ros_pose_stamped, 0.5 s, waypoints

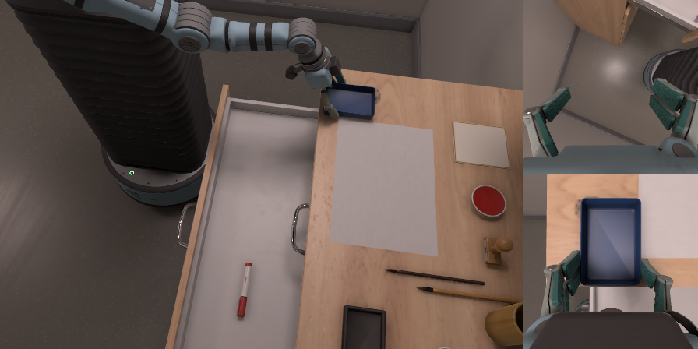R 634 -165 197, 47 0 -88, 0 -100 0, 89. L 546 220 313, 15 -20 -97, -90 -43 -5, 120. Camera 520 -839 1108, -5 42 -90, 99 14 1
right_pose: {position: {x: 0.6337, y: -0.1651, z: 0.1974}, orientation: {x: -0.971, y: 0.001, z: -0.240, w: 0.002}}
right_gripper: {position: 0.0893}
left_pose: {position: {x: 0.5461, y: 0.2196, z: 0.3127}, orientation: {x: 0.836, y: -0.534, z: 0.117, w: 0.043}}
left_gripper: {position: 0.1200}

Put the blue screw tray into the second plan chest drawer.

right_pose: {position: {x: 0.6281, y: -0.1669, z: 0.2126}, orientation: {x: -0.969, y: 0.000, z: -0.247, w: -0.004}}
right_gripper: {position: 0.0786}
left_pose: {position: {x: 0.5459, y: 0.2196, z: 0.3128}, orientation: {x: 0.836, y: -0.534, z: 0.117, w: 0.043}}
